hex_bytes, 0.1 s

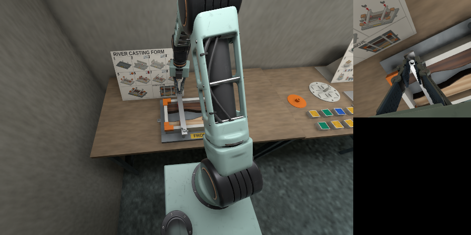R 15 588 564, 0 100 0, 100 0 -9, 14. Base. Head -5 58. Camera 1552, 0 85 53, 100 0 0

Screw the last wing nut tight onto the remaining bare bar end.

8008008007FE7F3AD1FFF800800800800800
